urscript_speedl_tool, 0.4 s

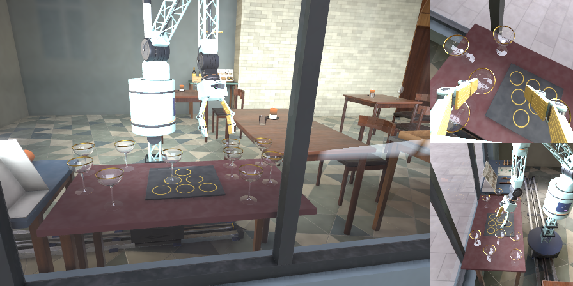R 25 343 1202, 17 93 -33, -87 -1 -49, 130. Base. Camera 1340, 1 31 95, 100 -3 0

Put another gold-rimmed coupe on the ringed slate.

speedl(in_tool([0.012, -0.138, 0.063, 0.05, -0.04, -0.13]), a=5)
rq_move(67)
set_base([0.000, 0.000, 0.000])
